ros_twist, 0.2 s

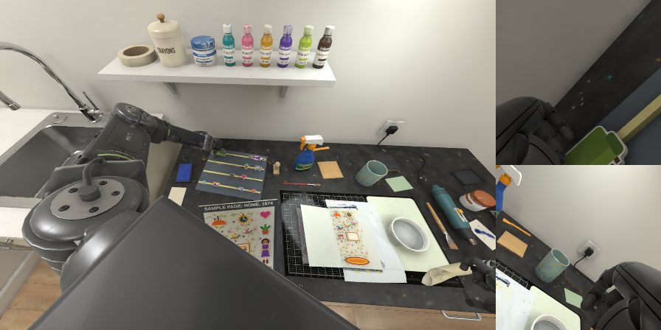R 378 -378 234, 28 9 -96, 91 28 30, 22, tips 14 15 90, 14 63 92, 6 37 62, -8 34 55, -18 33 50. L 520 469 15, 0 0 -100, -94 -34 0, 33, tips 13 -8 92, 12 -70 93, 5 -37 62, -8 -34 55, -18 -33 50. Base. Head 31 54. Camera 114 38 698, 49 30 -81, 52 -85 0

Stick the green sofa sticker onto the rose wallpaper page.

right_twist: {linear: {x: 0.000, y: 0.000, z: 0.000}, angular: {x: 0.00, y: 0.00, z: 0.00}}
right_gripper: {position: 0.023}
right_thumb: {thumb_x: 0.000, thumb_y: 0.000, thumb_z: 0.000}
right_index: {index_x: 0.000, index_y: 0.000, index_z: 0.000}
right_middle: {middle_x: 0.000, middle_y: 0.000, middle_z: 0.000}
right_ring: {ring_x: 0.000, ring_y: 0.000, ring_z: 0.000}
right_little: {little_x: 0.000, little_y: 0.000, little_z: 0.000}
left_twist: {linear: {x: 0.000, y: 0.000, z: -0.006}, angular: {x: 0.00, y: 0.00, z: 0.00}}
left_gripper: {position: 0.033}
left_thumb: {thumb_x: 0.000, thumb_y: 0.000, thumb_z: 0.000}
left_index: {index_x: 0.000, index_y: 0.000, index_z: 0.000}
left_middle: {middle_x: 0.000, middle_y: 0.000, middle_z: 0.000}
left_ring: {ring_x: 0.000, ring_y: 0.000, ring_z: 0.000}
left_little: {little_x: 0.000, little_y: 0.000, little_z: 0.000}
cmd_vel: {linear: {x: 0.000, y: 0.000}, angular: {z: 0.00}}
head: {pan: 0.00, tilt: 0.00}
